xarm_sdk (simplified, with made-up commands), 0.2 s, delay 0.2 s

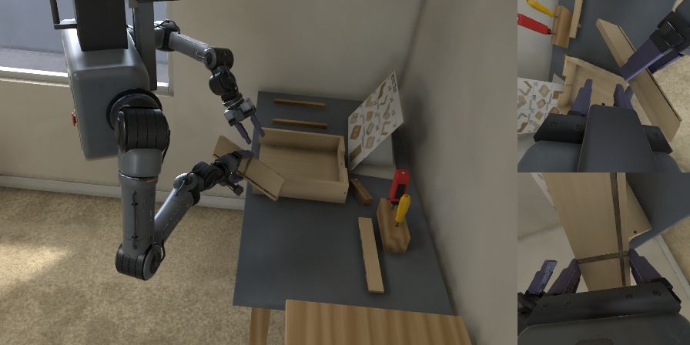R 418 42 161, 81 49 -33, -34 -7 -94, 85. L 465 78 248, 43 -46 -78, -79 23 -57, 42. Base. Camera -115 -1225 1192, 34 72 -61, 93 -36 8
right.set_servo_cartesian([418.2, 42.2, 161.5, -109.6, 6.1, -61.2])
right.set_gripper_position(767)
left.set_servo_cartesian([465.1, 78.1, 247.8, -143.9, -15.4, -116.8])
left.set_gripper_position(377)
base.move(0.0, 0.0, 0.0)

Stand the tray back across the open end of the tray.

right.set_servo_cartesian([363.8, 66.1, 172.9, -100.7, 0.6, -58.9])
right.set_gripper_position(676)
left.set_servo_cartesian([449.8, 60.4, 249.4, -151.5, 0.6, -144.5])
base.move(-0.1, 0.2, 0.0)
